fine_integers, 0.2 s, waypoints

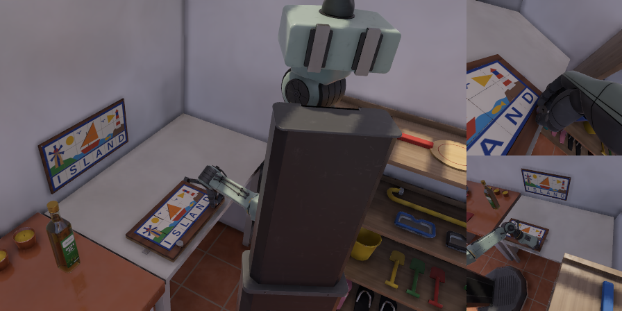R 451 203 46, 1 1 -100, 93 -36 0, 16, tips 19 37 149, 30 72 150, 8 73 149, -14 52 67. Base. Camera -720 222 1145, 81 -5 -59, -1 -100 8
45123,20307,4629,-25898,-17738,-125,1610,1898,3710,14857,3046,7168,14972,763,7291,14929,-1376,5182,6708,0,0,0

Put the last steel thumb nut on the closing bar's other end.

45221,20354,4636,-28406,-13405,15,102,2170,5398,14376,2881,6379,14694,755,6630,14652,-1373,5118,6738,15,0,-5
